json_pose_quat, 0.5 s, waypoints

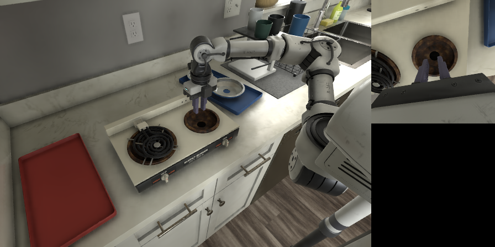R 645 27 111, -1 0 -100, -1 -100 0, 23. Base. Camera 201 393 585, 59 -41 -69, -57 -82 -1
{"arm": {"position": [0.645, 0.027, 0.111], "rotation": [0.000, -1.000, 0.007, 0.003], "gripper": 0.023}, "base": [0.000, 0.000, 0.000]}

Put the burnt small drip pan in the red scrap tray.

{"arm": {"position": [0.628, -0.030, 0.099]}}
